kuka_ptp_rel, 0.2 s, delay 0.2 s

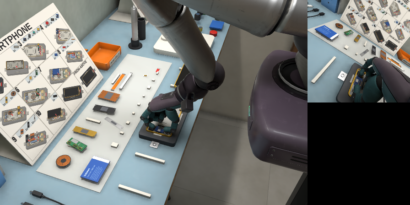R joints -12 74 -26 131 -24 -67 34, 379 -32 17, 1 12 -99, 100 1 1, 15, tips 18 26 107, 18 68 108, 6 44 69, -10 40 60, -22 40 54. Torso joints 855. Camera 189 556 674, 25 -71 -66, -94 -34 1

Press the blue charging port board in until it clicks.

PTP_REL {A1 0.60, A2 0.01, A3 -0.60, A4 1.34, A5 -1.91, A6 0.68, A7 0.08}
GRIP(14.6)
SET_ring({ring_x 0.2, ring_y -0.5, ring_z 1.3})
SET_little({little_x -0.2, little_y -0.1, little_z 1.5})
